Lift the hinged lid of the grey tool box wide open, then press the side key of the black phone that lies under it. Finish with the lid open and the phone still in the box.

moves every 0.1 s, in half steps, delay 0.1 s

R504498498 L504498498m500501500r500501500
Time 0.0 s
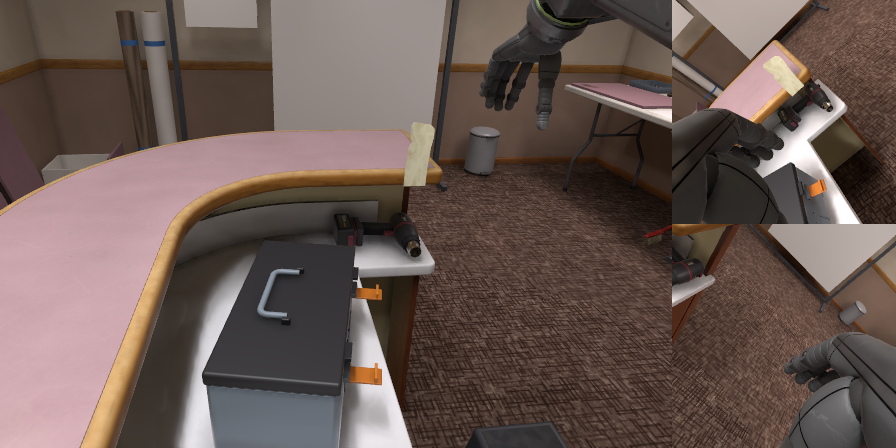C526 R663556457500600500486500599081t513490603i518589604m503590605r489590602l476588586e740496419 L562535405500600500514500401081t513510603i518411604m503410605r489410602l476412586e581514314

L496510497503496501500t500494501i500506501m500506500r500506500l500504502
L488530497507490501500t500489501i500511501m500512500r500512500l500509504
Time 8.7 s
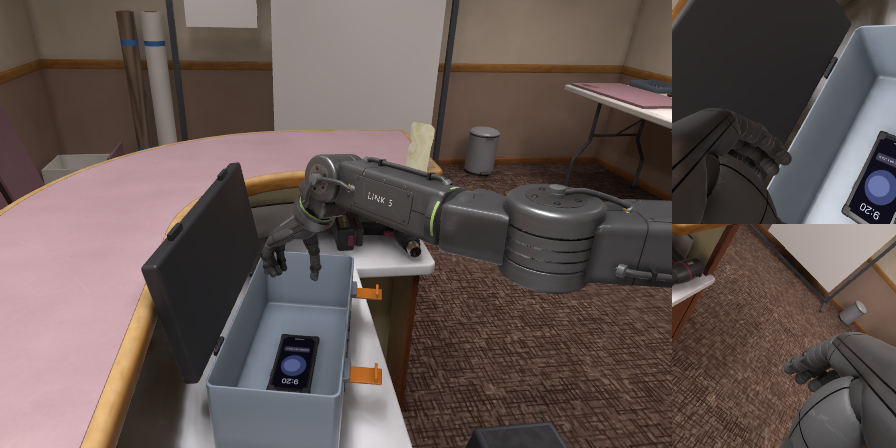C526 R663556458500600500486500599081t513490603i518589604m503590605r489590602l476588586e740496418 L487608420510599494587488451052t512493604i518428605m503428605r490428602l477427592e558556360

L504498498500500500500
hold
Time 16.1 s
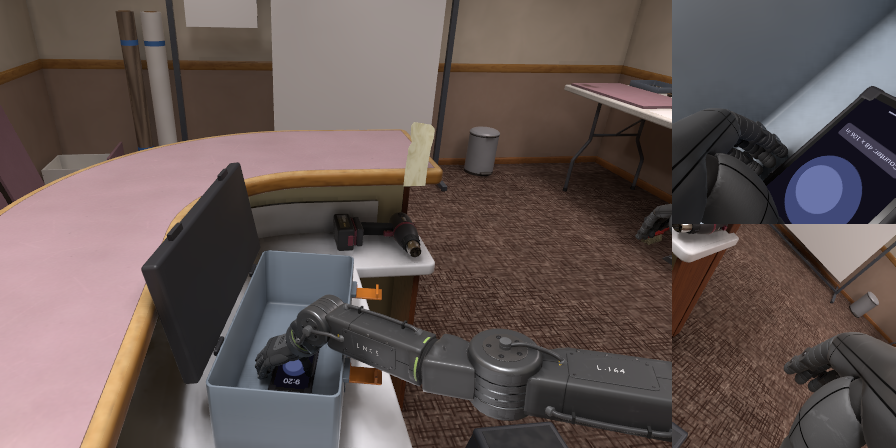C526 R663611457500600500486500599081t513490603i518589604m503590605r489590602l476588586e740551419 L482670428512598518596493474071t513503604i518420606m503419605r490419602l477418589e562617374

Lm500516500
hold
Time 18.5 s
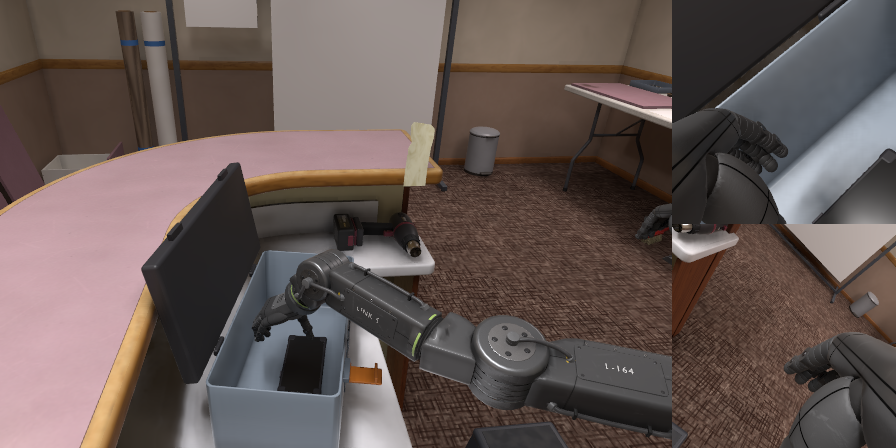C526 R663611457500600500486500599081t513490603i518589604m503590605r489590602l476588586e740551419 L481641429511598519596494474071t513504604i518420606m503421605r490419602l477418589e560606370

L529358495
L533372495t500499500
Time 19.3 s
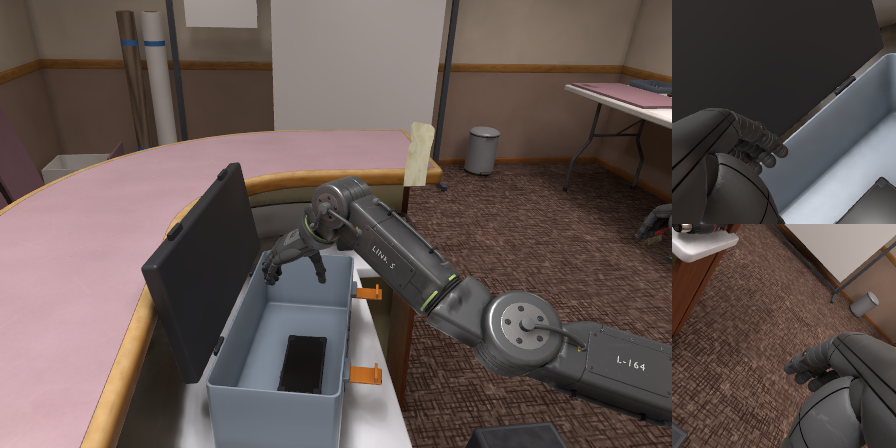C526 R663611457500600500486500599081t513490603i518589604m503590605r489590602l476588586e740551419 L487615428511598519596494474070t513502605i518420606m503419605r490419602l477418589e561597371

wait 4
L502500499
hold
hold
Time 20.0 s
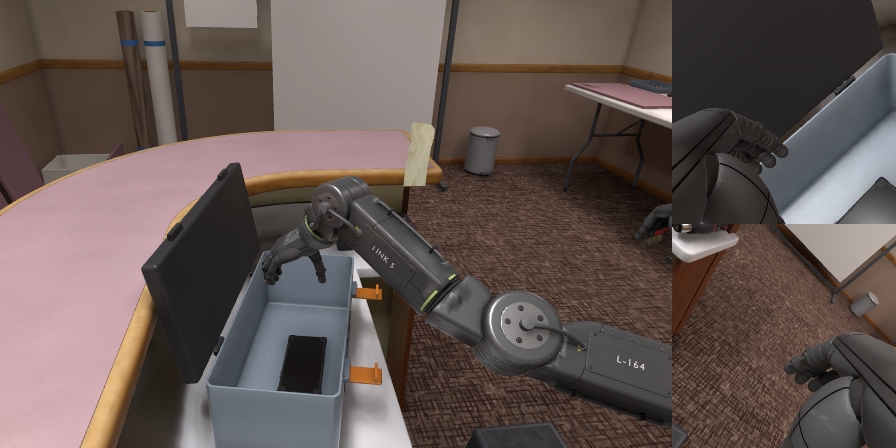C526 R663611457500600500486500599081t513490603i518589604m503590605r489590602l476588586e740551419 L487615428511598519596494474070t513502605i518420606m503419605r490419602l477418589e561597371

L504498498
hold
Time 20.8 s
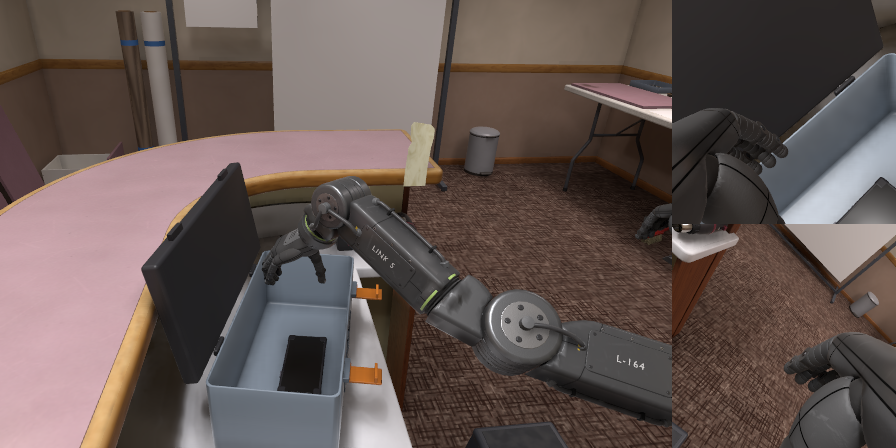C526 R663611457500600500486500599081t513490603i518589604m503590605r489590602l476588586e740551419 L487615428511598519596494474070t513502605i518420606m503419605r490419602l477418589e561597371

done
